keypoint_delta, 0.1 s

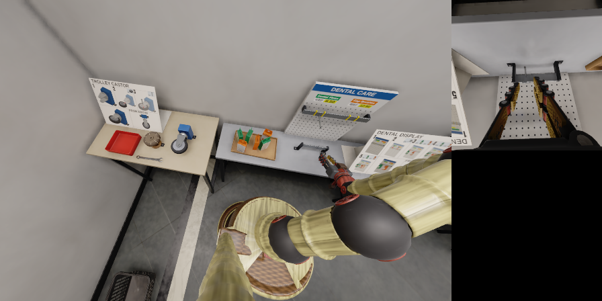R 591 825 346, 15 57 81, -98 -1 18, 34. Base. Camera 941, 0 90 43, 100 0 0

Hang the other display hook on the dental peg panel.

R504524506502500500502501500 B500500500
